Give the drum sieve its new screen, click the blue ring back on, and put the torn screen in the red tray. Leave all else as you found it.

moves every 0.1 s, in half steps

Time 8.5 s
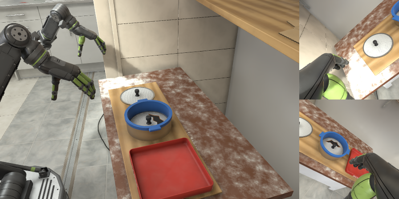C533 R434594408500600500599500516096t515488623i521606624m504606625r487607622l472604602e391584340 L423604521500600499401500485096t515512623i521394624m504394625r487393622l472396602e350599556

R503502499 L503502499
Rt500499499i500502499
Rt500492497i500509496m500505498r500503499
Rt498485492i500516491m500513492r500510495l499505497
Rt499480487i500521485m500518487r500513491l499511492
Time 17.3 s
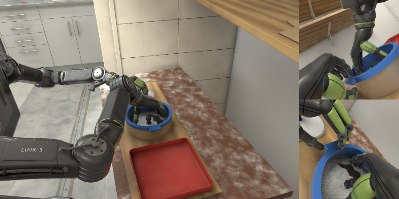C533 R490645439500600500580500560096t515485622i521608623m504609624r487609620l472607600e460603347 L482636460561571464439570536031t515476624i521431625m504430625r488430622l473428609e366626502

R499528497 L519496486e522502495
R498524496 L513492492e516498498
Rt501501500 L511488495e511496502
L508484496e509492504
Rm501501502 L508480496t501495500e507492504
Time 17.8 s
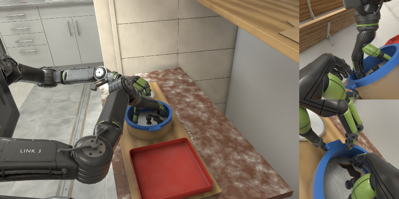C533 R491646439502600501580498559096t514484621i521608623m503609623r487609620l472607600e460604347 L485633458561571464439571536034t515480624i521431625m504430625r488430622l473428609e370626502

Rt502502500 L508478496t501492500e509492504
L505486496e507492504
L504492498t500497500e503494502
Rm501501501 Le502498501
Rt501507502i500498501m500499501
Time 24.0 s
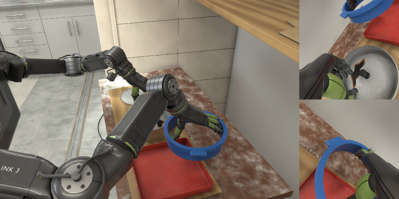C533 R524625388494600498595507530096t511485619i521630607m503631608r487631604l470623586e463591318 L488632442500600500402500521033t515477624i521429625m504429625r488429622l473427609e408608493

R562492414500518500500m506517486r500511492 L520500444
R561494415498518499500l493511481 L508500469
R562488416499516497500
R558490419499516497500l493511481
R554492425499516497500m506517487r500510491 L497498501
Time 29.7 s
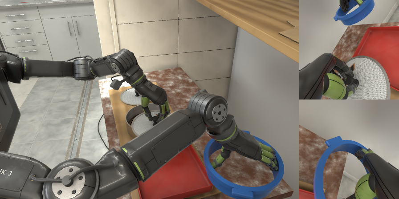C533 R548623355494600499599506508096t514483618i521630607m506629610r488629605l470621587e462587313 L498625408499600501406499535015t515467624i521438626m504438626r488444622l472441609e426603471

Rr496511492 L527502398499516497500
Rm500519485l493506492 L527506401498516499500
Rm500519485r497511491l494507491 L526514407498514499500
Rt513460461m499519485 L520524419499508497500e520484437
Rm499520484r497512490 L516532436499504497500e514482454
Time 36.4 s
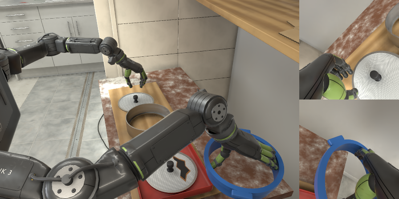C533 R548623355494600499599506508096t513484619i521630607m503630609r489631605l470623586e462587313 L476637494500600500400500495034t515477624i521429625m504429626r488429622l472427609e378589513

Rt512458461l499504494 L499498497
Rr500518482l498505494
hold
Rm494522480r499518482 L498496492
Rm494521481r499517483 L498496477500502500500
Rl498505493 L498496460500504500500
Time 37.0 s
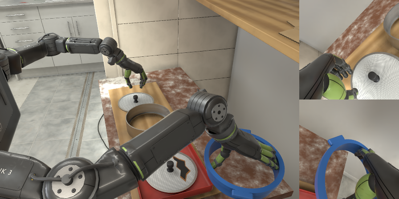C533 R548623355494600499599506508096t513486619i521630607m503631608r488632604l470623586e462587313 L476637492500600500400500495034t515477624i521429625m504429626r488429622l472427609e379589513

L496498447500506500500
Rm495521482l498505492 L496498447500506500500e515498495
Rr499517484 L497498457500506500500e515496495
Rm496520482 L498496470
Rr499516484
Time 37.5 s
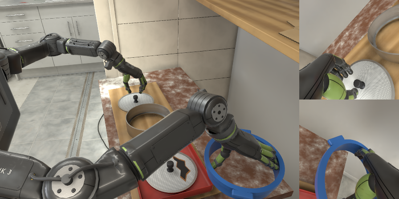C533 R548623355494600499599506508096t513486619i521630607m503631608r488632604l470623586e462587313 L476637480500600500400500500034t515477624i521429625m504429626r488429622l472427609e381589512

Rr499516485l498506491
Rm497520483r498516485
L498498499
Rl498506490 L498504499
Rl497507490 L498518499
Rm498519484r498516486 L498530499
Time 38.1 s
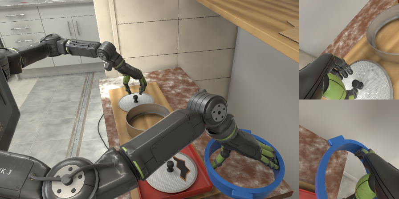C533 R548623355494600499599506508096t513486619i521630607m503631608r488632604l470623586e462587313 L476638480500600500400500500034t515477624i521429625m504429626r488429622l472427609e381590512

Rr498515486l497507489 L497532498
Rl497507489 L497524501
Rm499519484l497508488 L497512501
Rm499518485r498514487
hold
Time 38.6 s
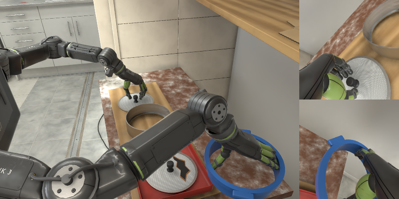C533 R548623355494600499599506508096t512486619i521630607m503631608r488632603l470624585e462587313 L475644480500600500400500500034t515477624i521429625m504429626r488429622l472427609e381592512

Rm500518485r497514487l497508487 Lt500494500i500505500m500505500r500505500l500505500
Rr497514488l496508487
Rt513457461m500518486r497513488 Lt500495500i500505500m500506500r500505500l500505500
Rm501517486l496508486 Lt500495500i500505500m500506500r500506500l500505500
Lt500496500i500505500m500506500r500505500l501506500
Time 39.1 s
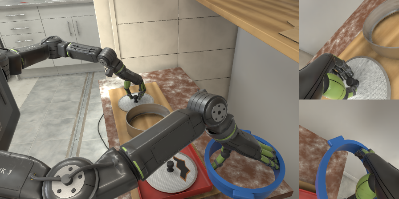C533 R548623355494600499599506508096t511486619i521630607m503632608r488632603l470624585e462587313 L475644480500600500400500500019t515470625i521436625m504437626r488437622l472434609e381592512

Rr497512489 Lt500496500i500505500m500506500r500506500l501506500
Rm502517487l496509485 Lt500501500i500506500m500501500r500506500l500506500
Rm502516487 Lt500495499i499502499m500502499l500505500
Rr497512490 Lt501489497i499503498m500502498
Rm503516487r497511490 Lt501488497
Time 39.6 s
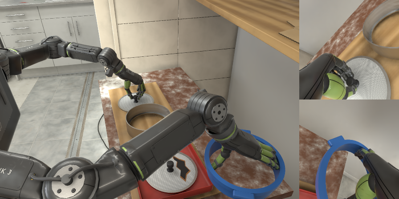C533 R548623355494600499599506508096t511486619i521630607m503631608r488632603l470624584e462587313 L475644480500600500400500500016t515469625i521438625m504439626r488443622l472442609e381592512

Rl496508486 Lt501490497i500504499m501503499
Rm503515488 Lt500492498i500505499
Rt513457461r496511491l496509486
Rm504516488r496511491l496509485
Rl496509487
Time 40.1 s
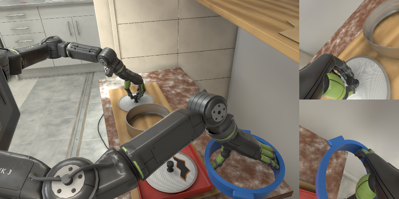C533 R548623355494600499599506508096t511486619i521630607m503631608r488632604l470624584e462587313 L475644480500600500400500500015t515468624i521438626m504438626r488444622l473442609e381592512

Rm504515488r496510491l496507489
Rr496510492l496508486 L498490499
Rt513457461r496510492 L498470499
Rt513458461m505515488r496510492l495509484 L498446499
Rt513458461l495510485 L498428499
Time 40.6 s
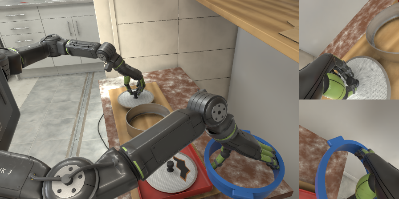C533 R548623355494600499599506508096t512485619i521630607m503630608r488632604l470623583e462587313 L475639480500600500400500500015t515468624i521438626m504438626r488444622l473442609e381590512

Rl497507491 L501422491500502500500t500491497i500506498m500505498
Rr495509492l497506492 L507430471500506500500t501489497
Rl497507490 L515450448500508500500t501488496i499507498e535478490
Rm505516488l498506493 L524474427500512500500
Rl498505494 L530492412500514500500
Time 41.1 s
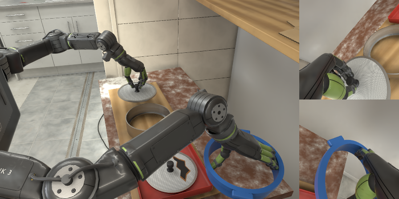C533 R548623355494600499599506508096t512484618i521630607m504629609r488630605l470623585e462587313 L480624467500600500400500508015t515467624i521438625m504438626r488444622l473442609e388585510

Rm505517488l497506493 L531500406500516500500
Rl498505494 L529502404498516499500t500493498i500505498m500504498
Rm505518487r494511491l498505495 L528502406498516499500
Rl498504496 L526502414501512498500
Rr494512491 L523504424501508498500e551500462
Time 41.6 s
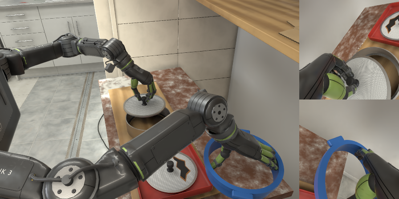C533 R548623355494600499599506508096t512483618i521630607m504628610r488630605l470622587e462587313 L487625445500600500402500520015t515468624i521438625m504438625r488444622l473442609e405587500

Rt512460462m505519486l498504494 L519504438e541500467
Rr493512490 L515502452e533500472
Rt512460462m505520485l498504494 L508502467
Rr493513490 L503500485
Rm505520484 L499498497
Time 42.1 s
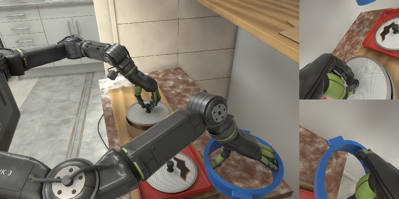C533 R548623355494600499599506508096t513483618i521630607m504628610r488629605l471621588e462587313 L490626433500600500402500522015t515468624i521438625m504438625r488444622l473442609e413587494

Rm505521484r493514489l497505492
Rm505521483r492514489l497506492
Rl497506491
Rr492514488
Rm505522482l497507491 L496498502
Rl496507490
Rr491515488
Rt512460462m505522481l496508489
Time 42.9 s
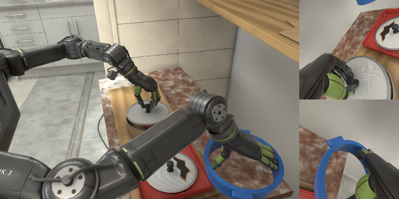C533 R548623355494600499599506508096t512483618i521630607m504629610r488630605l470622587e462587313 L490627434501600500402501522015t515468624i521438625m504438625r488444622l473442609e412587494

Rr491515488l496508488
Rl495509487
Rm505522481r491514487l495509486 L500504500502500501500
Rl495509485 L498512499503500502500
Rl495509485 L498518499
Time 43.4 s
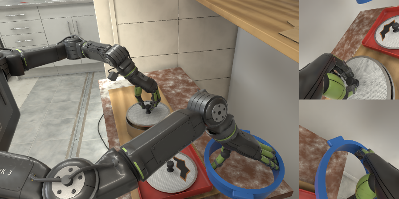C533 R548623355494600499599506508096t511485619i521630607m504630609r488631604l470623585e462587313 L490628434500600501402499522015t515468624i521438625m504438625r488444622l473442609e413587494

Rr491513488l495509485 L498518499503500499500
Rt513458461l495509485 L498522499
Rl494509484 L497528501
Rm505520482r491512489 L497534501
L497534501
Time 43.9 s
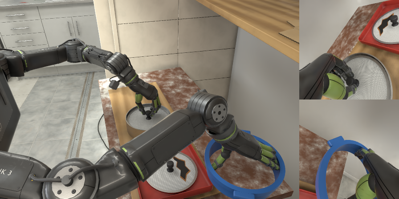C533 R548623355494600499599506508096t510485619i521630607m504631608r487632603l470624584e462587313 L490636434500600502402499521015t515468624i521438625m504438625r488444622l473442609e413591493

Rm506519483l494509484 L498530499
Rr492511490l494509483 L498524499t500493498i500504499m500503499
Rr492511491 L497514501t500497500i500501500m500501500
Rm506519484 Lt500501500i500499500m500499500r500499500l500499500
Lt500503500i500497500m500497500r500497500l500497500
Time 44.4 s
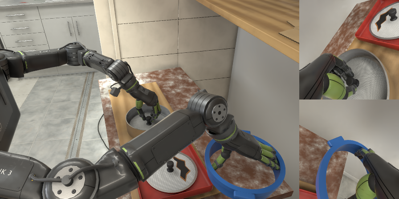C533 R548623355494600499599506508096t509485619i521630607m503631608r487632603l470624584e462587313 L490641433500600502402499521016t515469624i521438625m503438626r488444622l473442609e412594493

Rm506518484r492510491l494510483 Lt500505500i500495500m500495500r500495500l500495500
Rr492510492 Lt500508500i500492500m500492500r500491499l500486500
Rl494510482 Lt500506500i500495500r500490500l499488500
Rm507518485l494509484 Lr500490500l500491500
Rt514458461r492509492l494510483 Lr500494500
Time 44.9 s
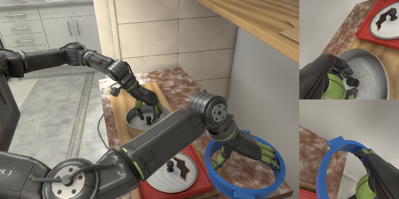C533 R548623355494600499599506508096t509485619i521630607m504631608r487632604l469624583e462587313 L490641434500600502402499521033t515477624i521430625m503429626r488431622l472428610e412594493

Rr493509493l494510484 Lm501500500
hold
Li500499500
Rt514458462m506517486r493508493
Rr494508493
Rl495509486
R496496502 L498496499
R484498513498496499500r494507494l495508488 L498480499
R469500532496492499500m506517487l495507488 L497458501
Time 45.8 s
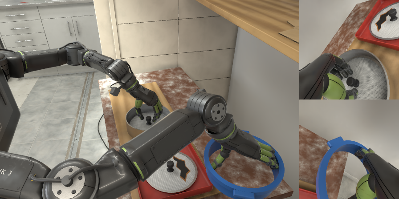C533 R548623355494600499599506509096t509485618i521630607m504631608r487632604l469624584e462587313 L490641433500600502402499521034t515478624i522429625m504429626r487428621l472426610e413593493

R450500554496486499500t514458462l496507489 L494438506e502466504
R437500571494482498500m506517487 L487428508498502499500e496460509
R429502578494480498500r495507494l496507491 L471440522496506492500
R427502581494478498500 L453464539490510482500
R426502583491478499500t513458462m506517486l497506492e503512524 L438484550488514475500
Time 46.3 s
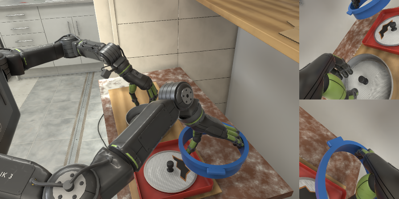C533 R534624372496600493597505523096t510484618i521630607m504630609r487631604l470623585e462590312 L487626437504600500403504524034t515478624i522429625m504429626r487428621l472426610e405587500

R428502584491478499500t513459462l497505493 L430492555487516472500
R429502582493478500500t513459462 L429498556487516472500
R428502580494478498500 L434502552487516472500
R428502580494478498500m505519485r495509493l497506493 L448502540489518473500
R428504580494478498500l497505494 L461502527488518475500
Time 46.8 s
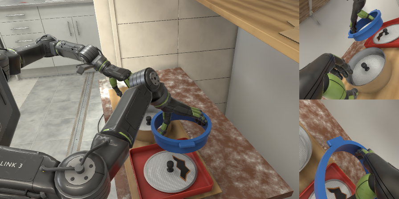C533 R513625397501599485590506544096t512483618i521630607m505629609r487630605l470622586e464591322 L469625452531594484414535537034t515478624i522429625m504429626r487428621l472426610e373590515

R431504579492478497500r496510493 L471504519486516474500
R434504579492478497500m504519485 L472504517486516474500
R446502567496484499500e499504557 L477502513490514479500
R461502551497492501500m504520484r496510492l497505494 L485500512494510484500
R471502541500496500500 L488502507494508487500
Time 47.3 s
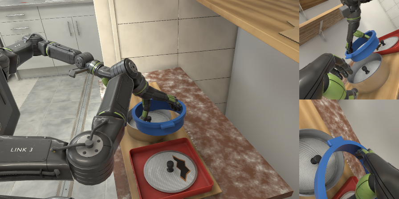C533 R498626416505598479582508557096t512483618i521630607m505629609r487630605l470622586e464591336 L463625457547583470428556542034t515478624i522429625m504429626r487428621l472426610e358588516

R472502539m503520484r496511492 L489502505495508489500
R467504550500498500500l497506492 L489500505495506489500
R460506567m503521484r496511491l496506491 L488500507496506488500
R463506567 L491498503497504491500
R473504549m502521483l496506490 L496496499
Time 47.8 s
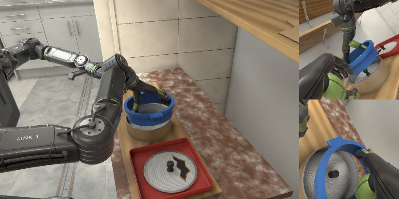C533 R490628430505598479581508559096t512484618i521630607m505629609r487630605l470623586e462591351 L461626459553577464436564543034t515478624i522429625m504429626r487428621l472426610e352593515

R485500523t511459462
Rr497511491l495507489
Rr497512491
Rt511459462l495508488
R498498499m501521483r497512490
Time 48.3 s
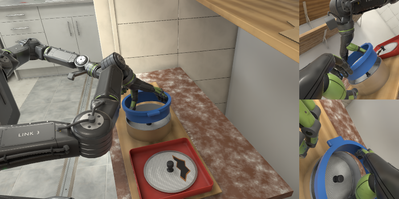C533 R487629435506598479581508558096t512484618i521630607m505630609r487630605l470623586e461590354 L461626459553576463437565543034t515478624i522429625m504429626r487428621l472426610e352593515

Rl495507489
Rl495508488
R501498496 L501498496
Rm501520482l495508487
Rl494508487 L501496496
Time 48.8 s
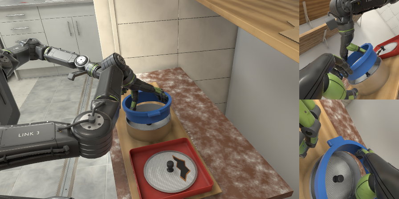C533 R488629435505598479581508559096t512484619i521630607m505630609r487631605l470624585e461591353 L461626458553576463437565543034t515478624i522429625m504429626r487428621l472426610e353594515

Rm500520482l494508486
Rr498511490
R498498499499500497500l494509485
R499504497496500495500
R502512497494500494500m500520483
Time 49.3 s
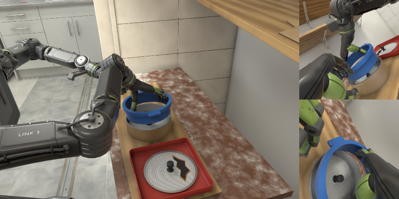C533 R488630435508597477581507558096t510485619i521630607m505630608r487631604l470624585e461591354 L461626458553576463437565543034t515478624i522429625m504429626r487428621l472426610e353594515

R502516497t513458461l493509484e497514505
R499516497r499511491
R496508499m500520484
R493502503l493509484
R492500504503500499500t513458461r499510492l493509483
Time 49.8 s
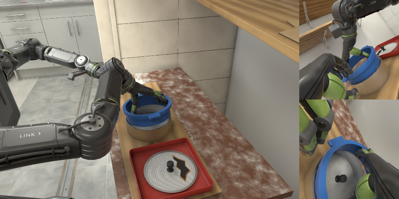C533 R488633435509597477581507558096t510485619i521630607m504631608r487632604l470624585e460593355 L461626458553576463437565543034t515478624i522429625m504429626r487428621l472426610e353594515

R495500504m499519484
R497500501505500503500r500510492
R498502499507500504500m499519485l493510483
R499504497507500504500r500510493l493510482
R498504499507500504500r501509493
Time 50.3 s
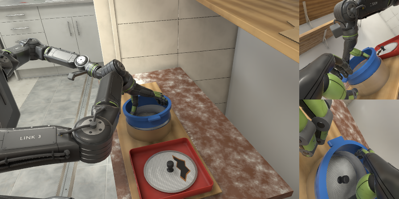C533 R487635436506598481581506558096t509485619i521630607m504631608r486632604l469624584e460595353 L461626458553576463437565543034t515478624i522429625m504429626r487428621l472426610e353594515

R498504499506500506500l493509485
R497504498506500506500m499518485l493509484 L500500493
R498504496507500504500t511461463l503496507 L503506478
R499504497507500504500l506493513 L506512466
R499508497505500503500l505494510 L507512464
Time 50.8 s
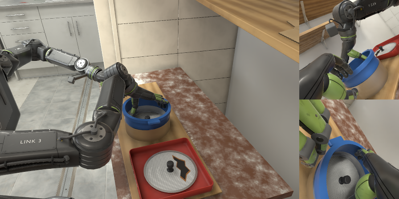C533 R487637436501599487581507559096t514481617i521630607m506628610r489629606l468627581e461597351 L462628454553576463437565543034t515478624i522429625m504429626r487428621l472426610e355594515

R498510499m497522483r498512490 L506510468
R497506498
Rm496522482r497513489 L500498493
hold
Rm496523481r497514489
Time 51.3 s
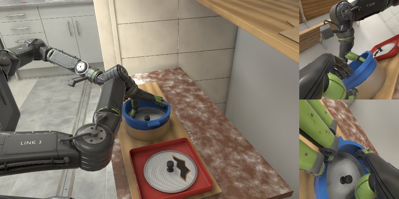C533 R487638436501599487581507559096t514481617i521630607m505628610r488629606l469625583e460598350 L463629451553576463437565543034t515478624i522429625m504429626r487428621l472426610e358594516

R499502497501498498500t509462463m496523481r497514488 L500502493
R499514497502498497500m496524480r497515488 L504516479503502499500
R498524496503500492500m496524480r497515487 L508528467
R498526496503500492500m496524480 L506534468
R498524496m496524479r497516487 L503532478
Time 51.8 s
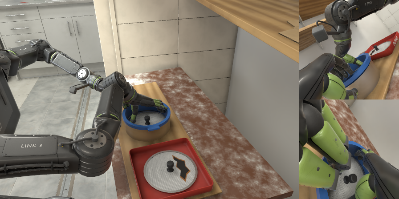C533 R487643436505599489580502559096t514481617i521630607m504628610r488629606l469625583e460601349 L464635446553577464437564544034t515478624i522429625m504429626r487428621l472426610e364595515

R499520497501500498500m496525479r497516486 L500528488
R498522496 L499520497
R498528496m496525478r498517486 L498520499i499501500
R498534496 L499518497
Rr499517485 L502518497m500503499
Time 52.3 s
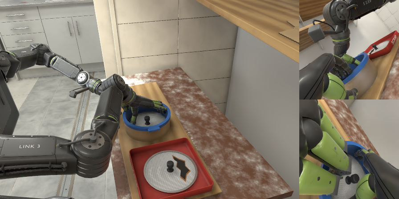C533 R487645436507599490581500559096t510481616i521629607m502629609r486629605l469625583e460602349 L464638445555575464438566543037t515478624i521426625m504426626r487428621l472426610e364600514

Li500504500m500504499
R502530494m499525479r500517485 Li500505500
R502528494 L503512499m500505500
R502520494i500501500 L502494501i500506500
R502510494m500525479r501518484 L498480511m500505500
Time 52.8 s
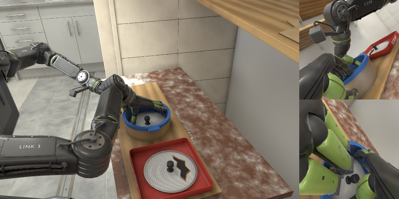C533 R487645436507599490581500559096t510481616i521629607m503629609r486630605l469625583e460602349 L464637445554576463438565543035t515478624i521428626m504428625r487428621l472426610e364598514

R502502494i500501499m500525478 L495472530i500505500
R502494494i500501499e499502497 L487466549i501500500m500499500
R501484496r499518484 L483456558i500497500
R499480497t511461463 L484446554i500497500m500498500
R498482499i500499500m496524478 L487450537
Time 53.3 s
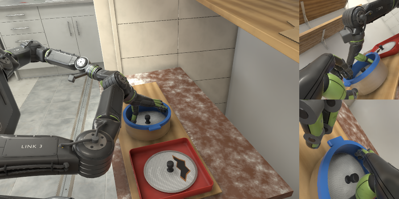C533 R487643436506599489580502559096t512482617i521630607m506630609r489630605l469625583e460601348 L461626458553577464437564544033t515478624i521430626m504430625r487428621l472426610e353596515

Rm496524479r497518484 L491464521m500499500e486474503
L494482508
Rm495524479r497518483 L499492502
Rr496518483 L499498497
hold
L498496496t500508500i500491500m500492500r500492500l500492500
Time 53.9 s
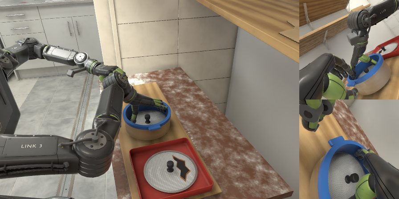C533 R487643436506599489580502559096t512482618i521629607m504630609r488630605l469625583e460601349 L460623461553577464437564544034t515478624i521429626m504429625r487428621l472426610e351593515

R497504498 L496492495t500520500i500480500m500481500r500484501l501484499
R498508499m496524479 L493488496t500523500i500477500m500479501r500478500l500481497
R504506501r497518482 L491488496m500484500r500484500
R508498503t506475486i500492508m498503501r498500502l502493508 L491486496
R508496506t504490498i500489510m499491508r499490509l503490511 L492488494r500497500l500498499
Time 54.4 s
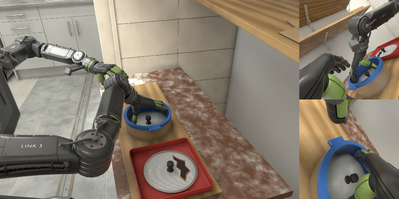C533 R488644437506599490580501560096t514481619i521625611m504627612r487628608l470621588e460601349 L458621460553577464437564544083t515502624i521405626m504405626r487404622l472405607e349591516

R507498504t502496499i500488509m500488509r500488509l502490510 L493488496
R504502501t500501500i500486509m501487509r500485509l501489509 L493488496
R503494499t500510504i500494504m501494503r500492505l500495504 L493486496
R500470500t500527508i500494502m500498499r500497502l500499501 L492486494
R497446498t500503502i500505497m500503497l500498501 L492486494
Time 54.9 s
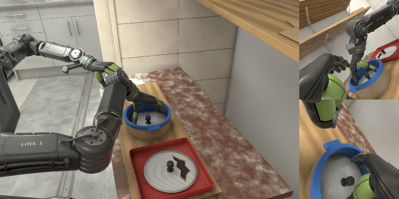C533 R489640438506599489580502559096t515494624i521611621m504615619r487614617l472611597e460600350 L457618460553577464437564544083t515502624i521404626m504404625r487404622l472405606e348589516

R498420496t500492497i500497502m500496503r500496503l500496503 L492488494
R496408488t500490497i500499502m500497503e508458498 L492488494
R486410467i500495503m500496503e510464481 L492488494
R477422444t500504501i500497501m500499500e513470458 L493486496
R471438424t500521504i500489503m500494501e514480439 L493486496
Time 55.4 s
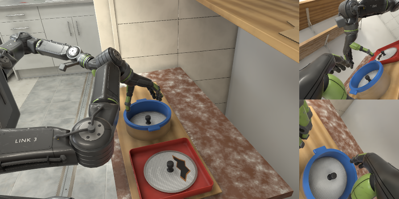C533 R486618429506599490580501560096t515487622i521608623m504612622r487610620l472607600e463590346 L455615459553577464437564544083t515502624i521404626m504404625r487404622l472405606e346586515

R465454415t500501500i500499500m500499500 L492488494
R464464414t500507502i500495502m500498501 L492488494
R466466420t500489498i500505499m500500502 L493488496
R474474437
R483484460m500500501
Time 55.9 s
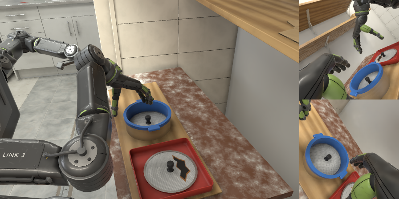C533 R478610410507599490580501560096t515487622i521608623m504609624r487610620l472607600e464587328 L453613458553577464437564544083t515502624i521404626m504404625r487404622l472405606e344584515

R492494480
hold
hold
R498498499
hold
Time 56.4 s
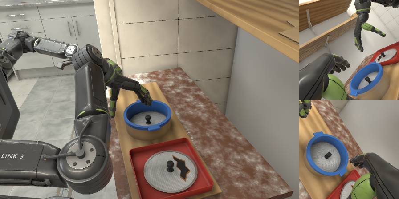C533 R477609409506599490580501560096t515485622i521608623m504609624r487610620l472607600e464587326 L453613459553577464437564544083t515502624i521404626m504404625r487404622l472405606e344584515

hold
hold
hold
